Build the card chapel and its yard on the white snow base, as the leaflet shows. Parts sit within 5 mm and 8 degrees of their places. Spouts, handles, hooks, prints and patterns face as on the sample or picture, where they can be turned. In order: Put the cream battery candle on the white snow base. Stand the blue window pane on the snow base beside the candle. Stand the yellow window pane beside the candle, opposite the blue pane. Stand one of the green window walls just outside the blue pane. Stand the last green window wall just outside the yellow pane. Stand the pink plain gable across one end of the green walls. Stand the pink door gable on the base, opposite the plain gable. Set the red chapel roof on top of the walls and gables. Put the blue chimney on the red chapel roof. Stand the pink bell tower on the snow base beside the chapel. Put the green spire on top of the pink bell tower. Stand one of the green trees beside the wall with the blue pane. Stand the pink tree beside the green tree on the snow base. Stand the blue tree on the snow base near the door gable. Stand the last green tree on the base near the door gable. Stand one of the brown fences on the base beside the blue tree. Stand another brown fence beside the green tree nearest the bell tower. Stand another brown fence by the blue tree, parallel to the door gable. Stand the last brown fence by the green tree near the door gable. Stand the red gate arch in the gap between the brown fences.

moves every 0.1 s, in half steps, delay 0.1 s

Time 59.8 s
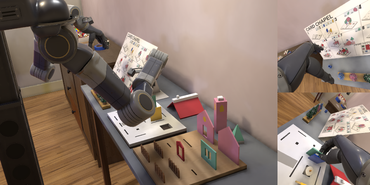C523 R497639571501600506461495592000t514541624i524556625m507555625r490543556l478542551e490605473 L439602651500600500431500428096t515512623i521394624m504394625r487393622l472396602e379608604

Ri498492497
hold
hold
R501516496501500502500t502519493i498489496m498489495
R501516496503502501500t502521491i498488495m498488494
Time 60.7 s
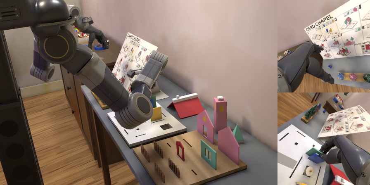C523 R497639571500600509463491593000t514543624i524556625m506556626r490543556l478542551e488606471 L439602651500600500431500428096t515512623i521394624m504394625r487393622l472396602e379608604

R501522496500500500500t504525488i497486495m499485493
R500524494503502501500t505530484i497484493m499483491
R502526493503502501500t505531484i497483493m498482491
R502526493503500501500m500482490
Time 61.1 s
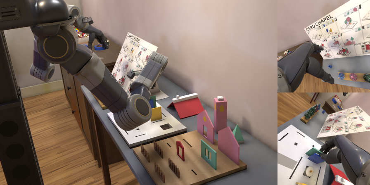C523 R497639571500599512464489593000t514544623i524556626m503557626r490543556l478542551e487607470 L439602651500600500431500428096t515512623i521394624m504394625r487393622l472396602e379608604

R500526494
R498526494498500501500
hold
hold
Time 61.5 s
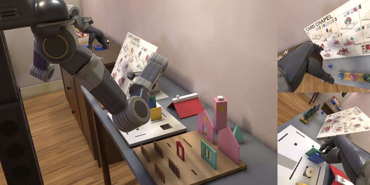C523 R497639570500599513465487593000t514545623i526556626m503557626r490543556l478542551e486608470 L439602651500600500431500428096t515512623i521394624m504394625r487393622l472396602e379608604

R500512494t504524489i495486494m503484492r500500499
R501498496t503516493i496491496m503488494
R499496498t501506498i499497499m500496499
R497496499t499500499i501501500m496501500r500500501
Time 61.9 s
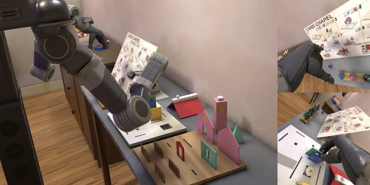C523 R497639570500599512464489593000t515543624i526557626m507557626r490543556l478542551e486608470 L440602651500600500431500428096t515512623i521394624m504394625r487393622l472396602e379608604

R497494497502500499500t499499499i501502500m497502500
R497492499t499498500i501503500m499503500
R498492501498500501500t500497500i500504500m499504500
R498496501494500500500t500492500i499504500m500505499r500499504l501498502
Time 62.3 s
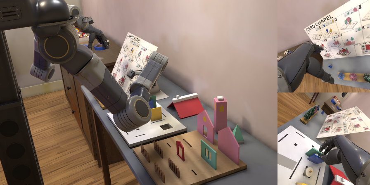C523 R497638570500599512464488593004t514541624i527559626m503560627r490543557l478542551e486607470 L439601651500600500431500428096t515512623i521394624m504394625r487393622l472396602e379608604

R501500502487500500500i498501500m502501499l501497503
R499502503485498499500i498500500l500498505e528476519
R499498503487498498500t501498501i498499500m502498500r500498504
R499498498491500499500m502499500l500500503
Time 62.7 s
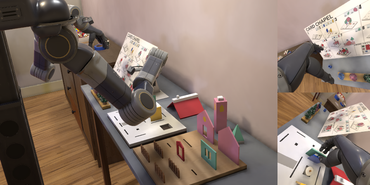C523 R497638571500600503464497593013t514534624i525562626m505562626r490542561l478539555e491604473 L439602651500600500431500428096t515512623i521394624m504394625r487393622l472396602e379608604

Rr500498503
Rr500500502l501500502
Rt500504500i500494500m500495500r500501502l501500503
Rt500505500m500494500r500501502
Rt500505500i500493500m500494500l500500501
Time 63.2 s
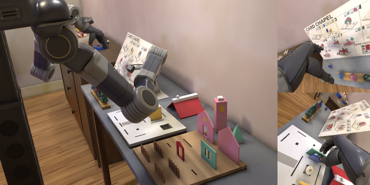C523 R497638571500600500464500593012t515534625i524560626m506560626r490540565l479539558e492602474 L439602651500600500431500428096t515512623i521394624m504394625r487393622l472396602e379608604

Rt500505499i500493499m500494499
Rt500505499m500494499
Rt500503499i499497499m500498499
Rt501508497i498497498m500498498r500500498l500500498
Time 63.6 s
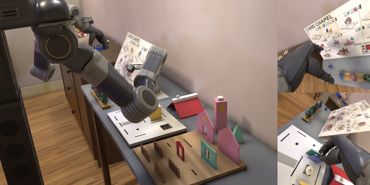C523 R497638571500600500464500593001t515538625i525553626m507554626r490540566l479539560e492602474 L439602651500600500431500428096t515512623i521394624m504394625r487393622l472396602e379608604

Rt501509497r500500497l501500497
Rt501509497i499496498m499496498
Ri499495499r500500497l501501497
R497500499t501509497r500500497
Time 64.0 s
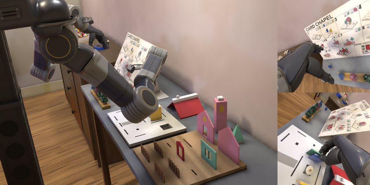C523 R497638571500600500464500593000t515539624i524554625m507554625r490540564l479539557e492602474 L439602651500600500431500428096t515512623i521394624m504394625r487393622l472396602e379608604

R497504499499502498500i499494498l500500498
R497506499497502499500r500500497l500500498
R499506498
R499506498497500499500r500501497l500501498
